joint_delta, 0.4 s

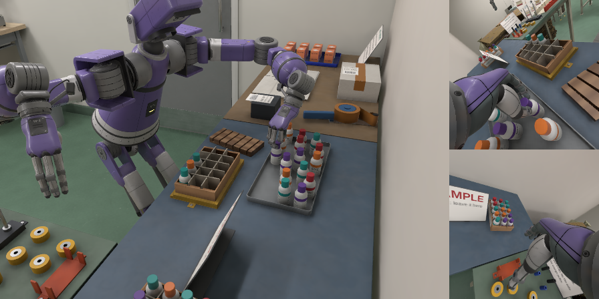R joints 124 112 -67 115 -100 86 -150, 330 -540 273, 0 0 -100, 86 -50 0, 96, tips 15 -12 123, 21 106 124, 4 106 125, -13 107 122. L joints 115 45 -94 86 121 -65 -63, 523 129 91, 0 1 -100, 8 100 1, 17, tips 15 -30 124, 24 -61 126, 6 -63 125, -10 -41 64. Torso joints 407. Base. Camera 1017 -839 741, -51 68 -53, 81 59 -2

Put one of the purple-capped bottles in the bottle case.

R500500498500500499500500 L565486503541513485578485t501487497i498508497m500507497r500500497 B500500500
